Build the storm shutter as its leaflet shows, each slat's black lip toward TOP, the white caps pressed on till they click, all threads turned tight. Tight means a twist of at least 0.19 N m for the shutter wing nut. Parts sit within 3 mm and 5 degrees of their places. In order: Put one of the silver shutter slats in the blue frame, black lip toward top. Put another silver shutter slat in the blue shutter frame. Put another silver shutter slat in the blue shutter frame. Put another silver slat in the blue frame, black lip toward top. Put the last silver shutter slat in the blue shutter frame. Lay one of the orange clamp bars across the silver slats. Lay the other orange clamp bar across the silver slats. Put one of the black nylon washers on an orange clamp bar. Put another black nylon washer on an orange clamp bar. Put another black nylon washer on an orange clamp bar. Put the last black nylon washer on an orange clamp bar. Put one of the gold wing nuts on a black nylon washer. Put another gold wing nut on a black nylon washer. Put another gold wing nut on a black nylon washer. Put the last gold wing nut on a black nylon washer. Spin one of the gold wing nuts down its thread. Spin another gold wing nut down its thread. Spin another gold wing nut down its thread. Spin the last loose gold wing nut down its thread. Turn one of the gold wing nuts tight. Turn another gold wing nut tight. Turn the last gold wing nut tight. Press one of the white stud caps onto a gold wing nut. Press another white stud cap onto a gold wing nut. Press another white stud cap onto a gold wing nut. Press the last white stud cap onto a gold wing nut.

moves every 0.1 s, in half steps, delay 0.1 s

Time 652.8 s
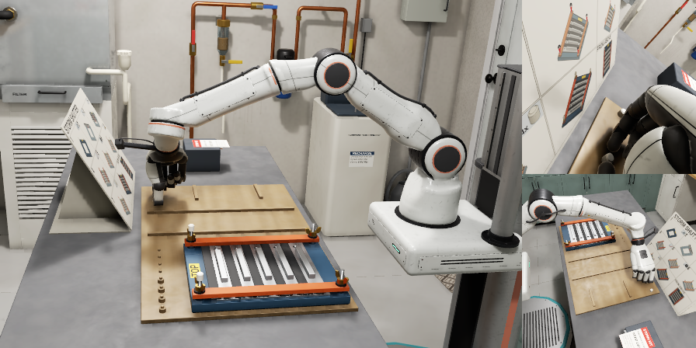C520 R439663629500600500482500598004t525548655i526586656m509561605r486557594l470556585e548563610

Rt500503500i500496501
Rt500503500i500496501
Rt500499500i499500501
Rt500502498i500498499m500500499r500500499l500500499
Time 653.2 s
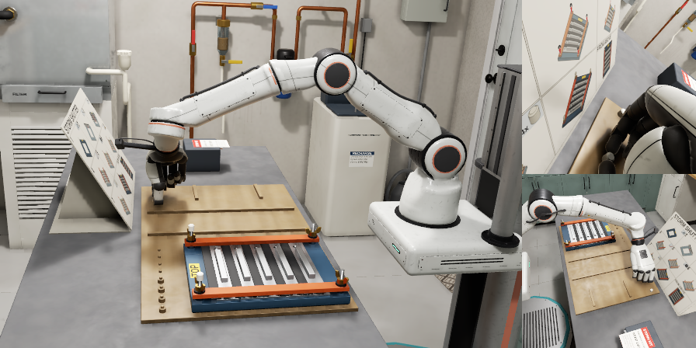C520 R439663629500600500482500598000t524550655i526582656m509561605r486557594l470556585e548563610

Rt501507496i501494497m500500496r500500496l500500496
Rt501510495i501491495m500500495l501500496
Ri501492496m500500495r500500496l501501496
Rt501509497i502492497m500500495r500500496l501501496
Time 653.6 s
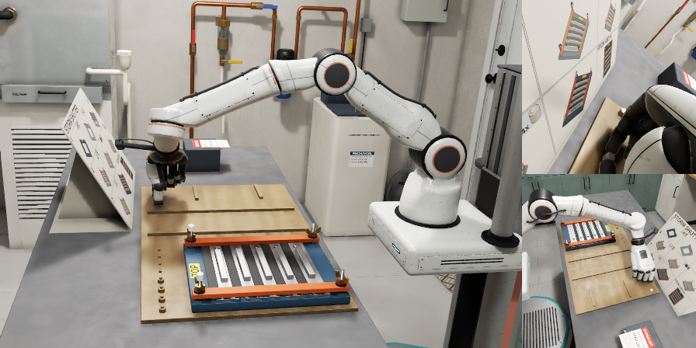C520 R439663629500600500482500598000t525551653i526580655m509561601r486557590l470556581e548563610

Rm500500496r500500496
Ri501492497m500500496r500501496l500501497
Rm500500496r499501496l500501497
Rm500500496r499501496l500501497
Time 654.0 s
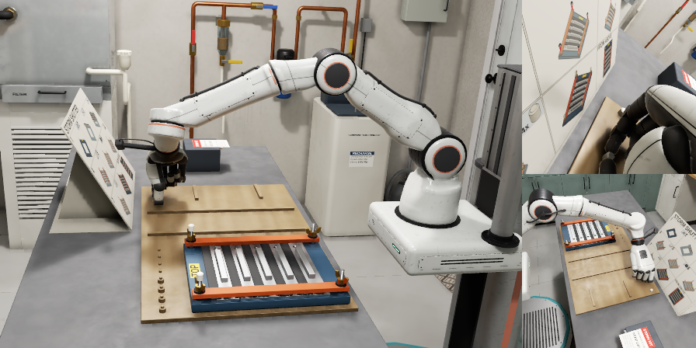C520 R439663629500600500482500598000t525552654i527580655m509562595r487557585l470557577e548563610

R504492501m500501496r499501497l500501497
R508482497
R520472489m500502498r500502498l500501498
R537466479
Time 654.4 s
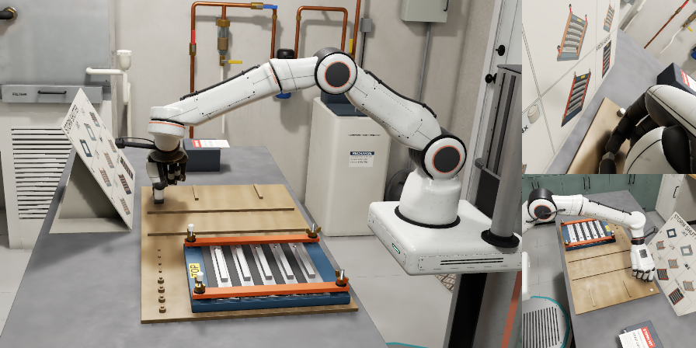C520 R440662629500600500482500598000t525552654i526580656m509562590r486558581l469559573e548562610

R561468466
R579476452r499502499
R590482446
R595484444
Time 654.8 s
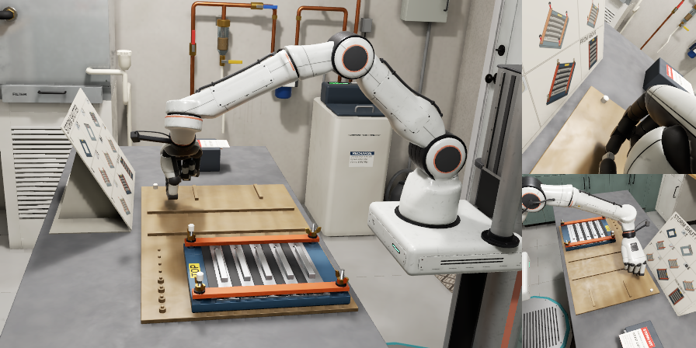C520 R454655620499600500482500598000t525552654i526580656m509564589r486560580l469559572e562547606

R594484446
R592484446
R592484446
R593484444
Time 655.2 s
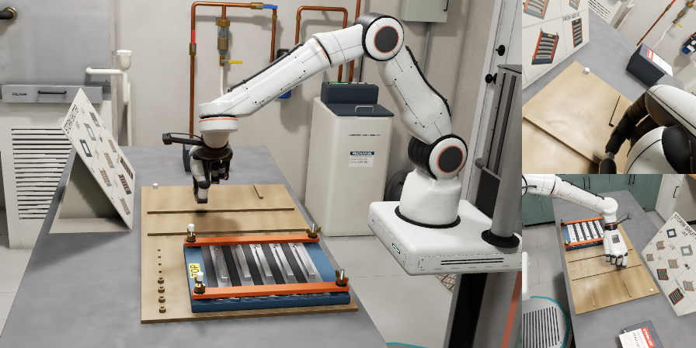C520 R472652609499600500482499598000t525552654i526580656m509564589r485561579l469559572e572539604

R593484444
R592484446498502498500
R592484446
R595484444
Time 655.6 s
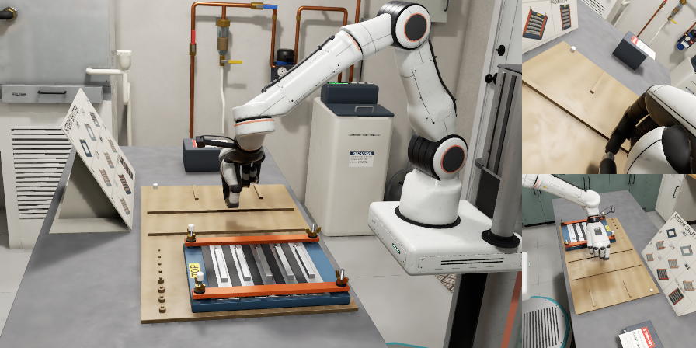C520 R494648596499600500482499598000t525552654i526580656m509564589r485561579l469559572e589531603

R593484444
R592484446
R594484446
R592486446
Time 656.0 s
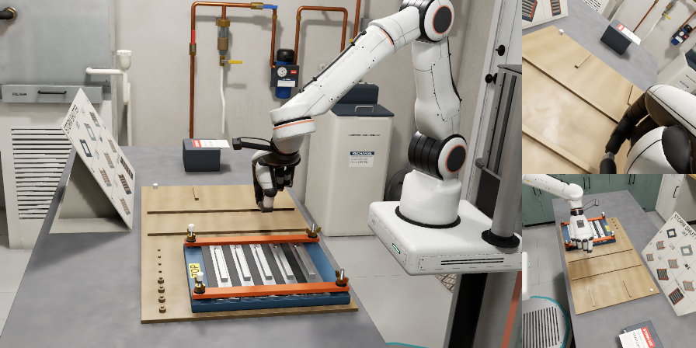C520 R515644583498600501482499598000t525552654i526580656m509564589r485561579l469559572e601527604

R590486446
R588486446
R582488451
R568494459
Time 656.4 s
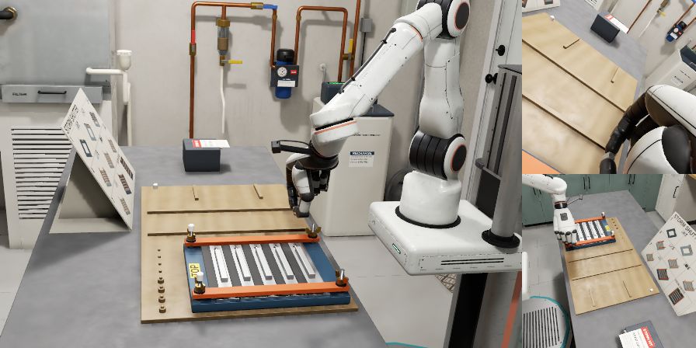C520 R532642573498600501482499598000t525552654i526580656m509564589r485561579l469559572e607526605

R544502474
R522504487
R509504495
Rt500508497i502491495
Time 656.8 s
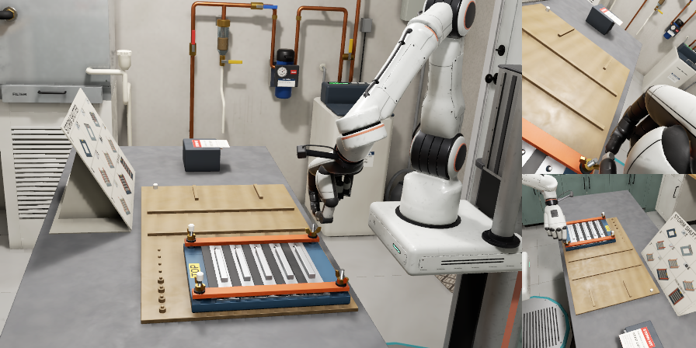C520 R543642566499600501482499598000t525552654i526580656m509564589r485561579l469559572e610525605

hold
R500498502
hold
hold
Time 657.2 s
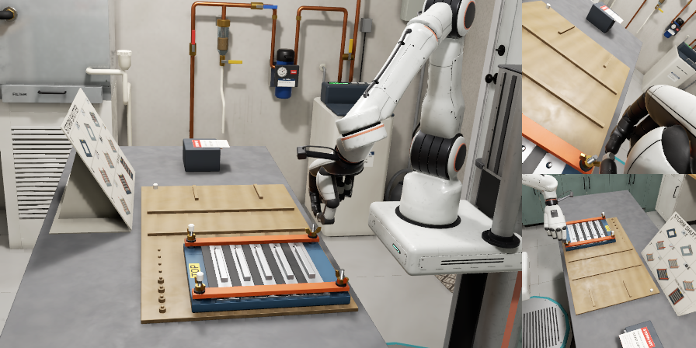C520 R543642566500600500483500598000t524552654i526580655m509564589r485561579l469559572e610525605

hold
R499500504
hold
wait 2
R490502499
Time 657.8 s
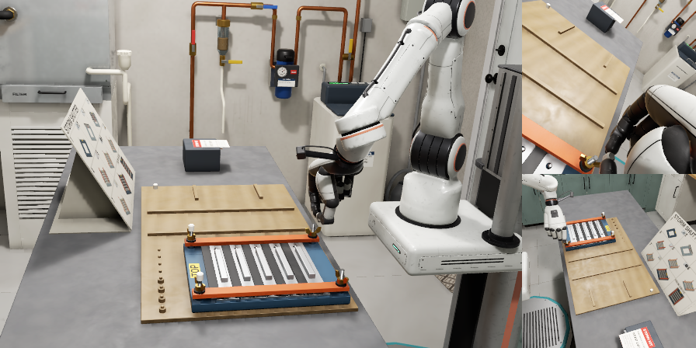C520 R543642566500600500483500598000t524552654i526580655m509564589r485561579l469559572e610525605

R482508496500498500500
R486510498
R494510503
R499508506
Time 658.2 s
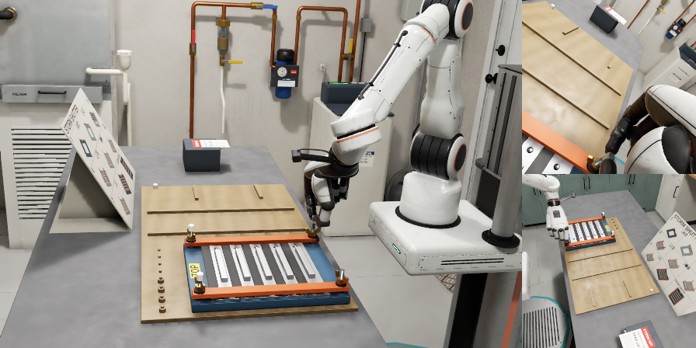C520 R540644565500600500482500598000t524552654i526580655m509564589r485561579l469559572e608526603

R503508506
R503508506
R501506504
hold
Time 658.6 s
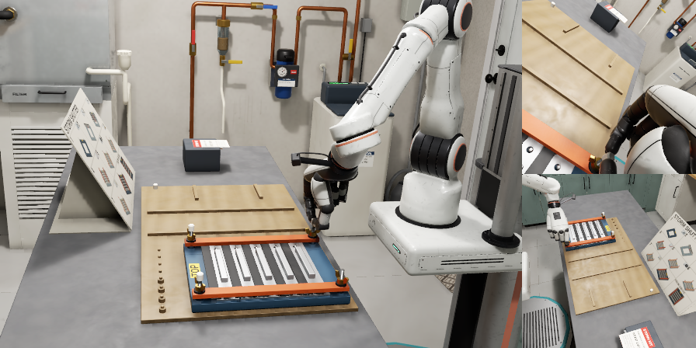C520 R540646566500600500482500598000t524552654i526580655m509564589r485561579l469559572e607526603

hold
hold
R500500502
R500502502
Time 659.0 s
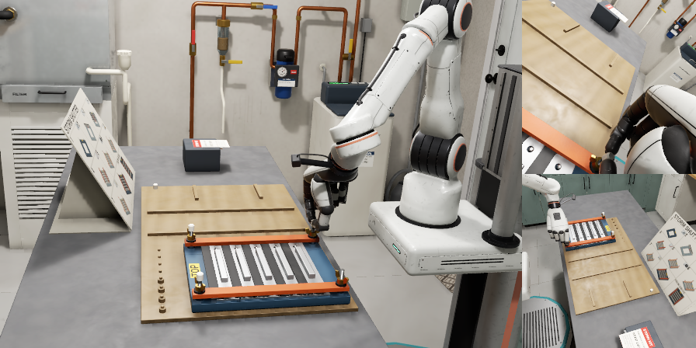C520 R540646566500600500482500598000t524552654i526580655m509564589r485561579l469559572e607526602

R500506500
R502510500
R502514500
R502518502
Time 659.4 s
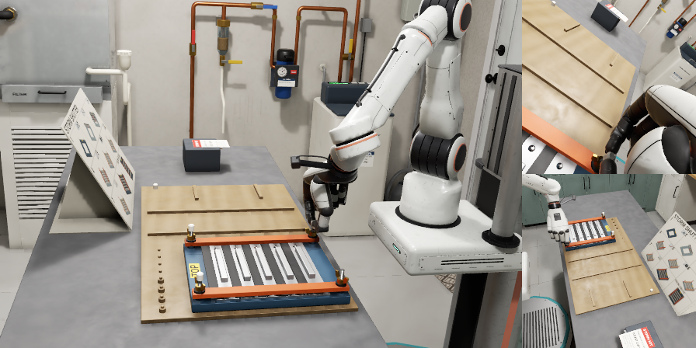C520 R540647566500600500482500598000t524552654i526580655m509564589r485561579l469559572e607526602

R500516502
hold
R502502502t503508497i501493498
R502494502
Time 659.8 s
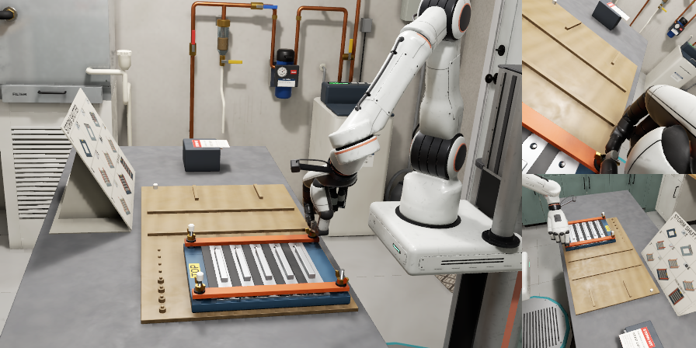C520 R540649566500600500482500598000t523552653i527580654m509564589r485561579l469559572e606526601

R502490502
R502488502
R500488502
R500490502t501510496i501491496
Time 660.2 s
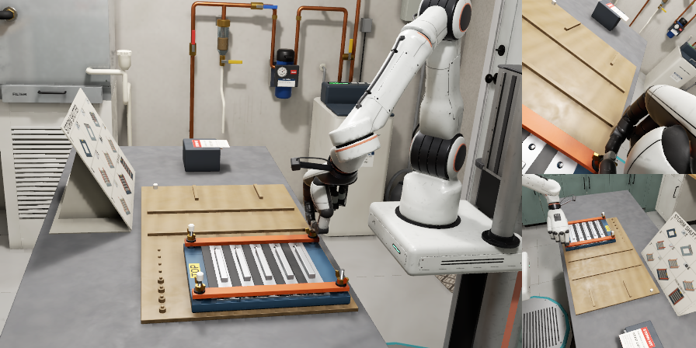C520 R540648566500600500482500598000t525551655i526580656m509564589r485561579l469559572e607526602

hold
Rt502511495i502490496
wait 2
Rt501509496i501492496
Rt500503499i500497499
Rt500499500i500501500
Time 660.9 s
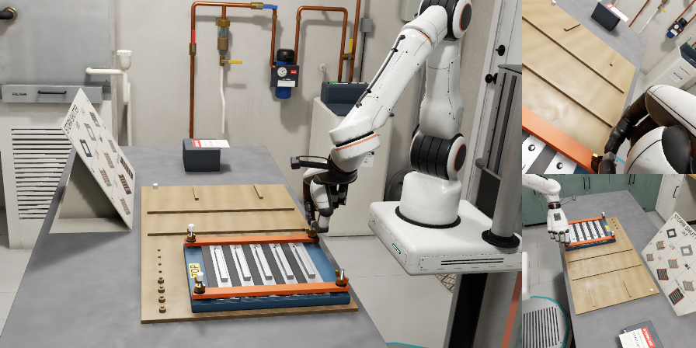C520 R540647566500600500482500598000t524551656i526580657m509564589r485561579l469559572e607526602

hold
Rt500498499i500502499
Rt500498499i500502499
Rt500494500i499506499m500499502r500499502l500499502
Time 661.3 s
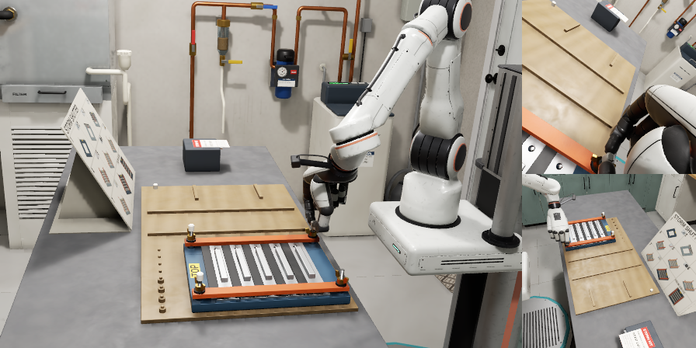C520 R540647566500600500482500598004t524548655i526583657m509564589r485561579l469559572e607526602

Rt501494500i499508500m500499508
Ri499506500m500497510r500497508l501497507
Rt500499499m499499510r500498506l501499504
Rm499500507l501498507
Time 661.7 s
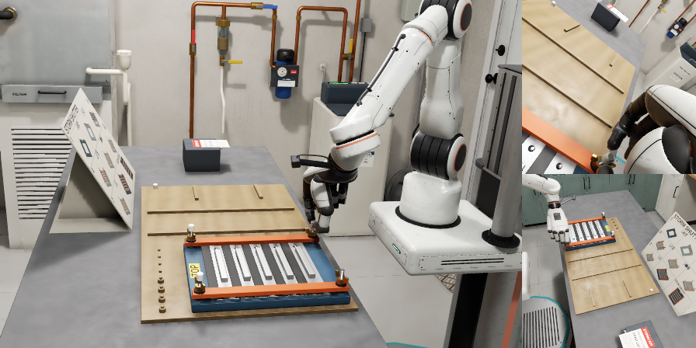C520 R540647566500600500482500598012t525543655i525590657m509561599r485558585l469557577e607526602

Rm500501505r500500503l501499506
R500496502
R500490502r500500503
R497482506r500500503l501500501
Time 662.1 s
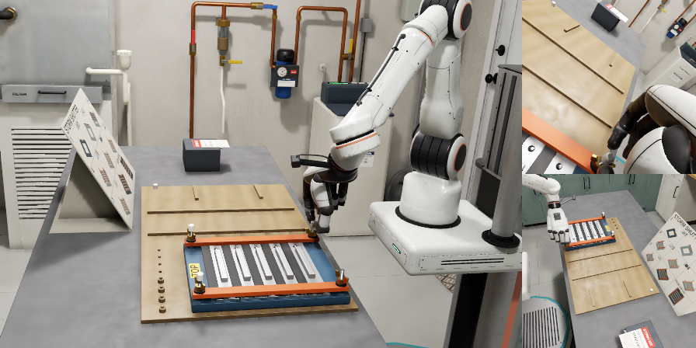C520 R540646566500600500482500598012t524543654i525590657m509562605r486558590l469556583e607526602

R483476518r500500503l501500501
R465476532
R447488547r500499502
R429500563
